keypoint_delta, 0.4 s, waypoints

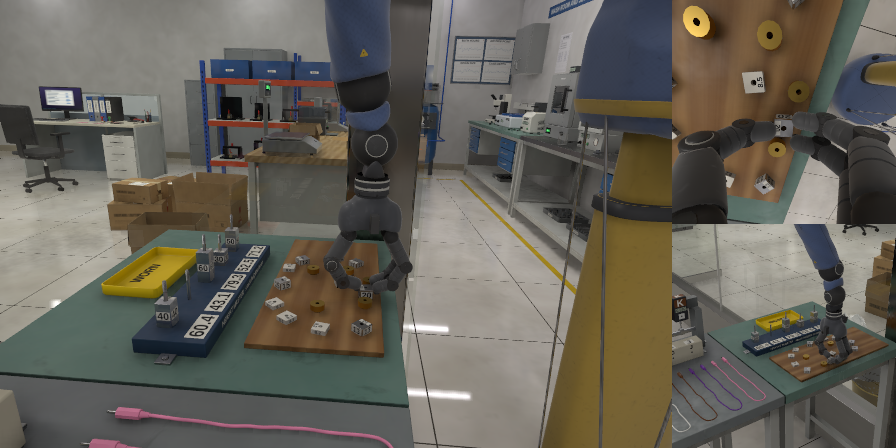R 65 344 690, 0 100 0, 100 0 10, 17, tips 0 -21 159, 15 19 161, -15 19 161. Base. Camera 373, 1 31 95, 100 -3 0

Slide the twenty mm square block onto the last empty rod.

R500500500514501502484501499t500506496i500495498m500495498 B500500500
